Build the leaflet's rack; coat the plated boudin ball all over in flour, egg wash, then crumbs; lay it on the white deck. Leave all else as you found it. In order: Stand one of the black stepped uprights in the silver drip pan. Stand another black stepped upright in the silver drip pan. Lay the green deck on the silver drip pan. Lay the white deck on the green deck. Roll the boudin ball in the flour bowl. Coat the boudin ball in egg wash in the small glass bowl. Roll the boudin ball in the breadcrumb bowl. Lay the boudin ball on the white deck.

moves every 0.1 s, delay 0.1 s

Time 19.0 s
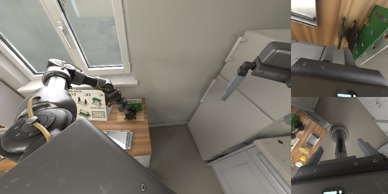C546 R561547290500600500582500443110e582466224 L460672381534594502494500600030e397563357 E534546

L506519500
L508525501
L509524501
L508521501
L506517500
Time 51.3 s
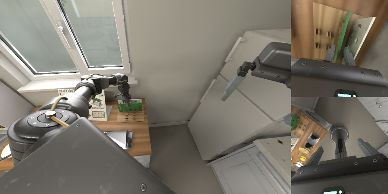C546 R561547290500600500582500443110e582466224 L454683406500600499494501600028e424586362 E534546

L500500500
L500500500501500500471
hold
hold
hold
hold
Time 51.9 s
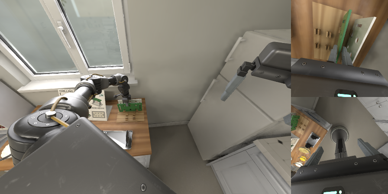C546 R561547290500600500582500443110e582466225 L455683406500600500494500600009e423586362 E534546

hold
hold
hold
L500488500
L500476500500500499500
L501468499498497496500
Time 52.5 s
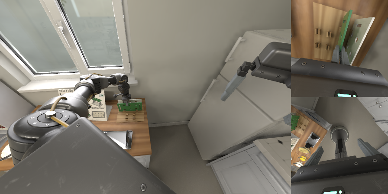C546 R561547290500600500582500443110e582466224 L455679406500600500494500600004e421584362 E534546

L503468497497493492500
L504473495496490488500
L505481494495489485500
L505488494495488484500
L505490495495487484500
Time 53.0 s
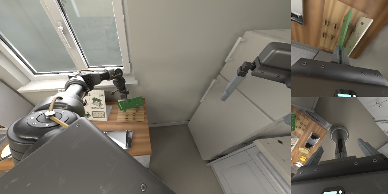C546 R561547290500600500582500443110e582466225 L456668404518598495481508598004e413580361 E534546

L505491495495487484500
L505491495494487484500
L505492495494487484500
L505493495495487484500
L505493495495488484500
